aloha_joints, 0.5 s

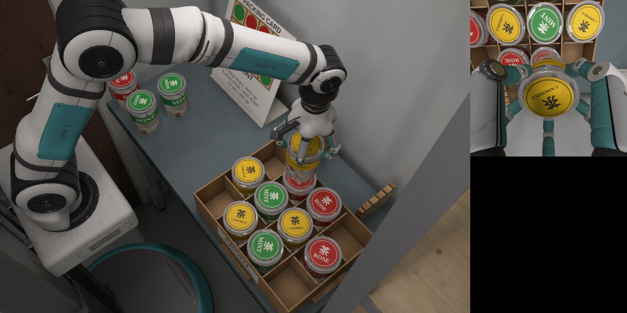R joints 21 25 97 1 58 -55, 575 -194 295, 0 1 -100, 83 56 0, 82, tips 0 -49 146, 47 -15 146, 29 40 146, -29 40 146, -46 -15 146. Torso joints 799. Base. Camera 121 -552 1155, 30 43 -85, 80 -60 -2
[0.366, 0.442, 1.687, 0.009, 1.015, -0.966, 0.52, 0.000, -0.049, 0.146, 0.047, -0.015, 0.146, 0.029, 0.040, 0.146, -0.029, 0.040, 0.146, -0.046, -0.015, 0.146, 0.799, 0.000, 0.000, 0.000]

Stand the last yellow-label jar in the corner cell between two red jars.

[0.565, 0.585, 1.468, 0.001, 1.085, -1.071, 0.42, 0.000, -0.038, 0.144, 0.031, -0.010, 0.143, 0.019, 0.026, 0.143, -0.020, 0.027, 0.143, -0.031, -0.011, 0.143, 0.799, 0.000, 0.000, 0.000]
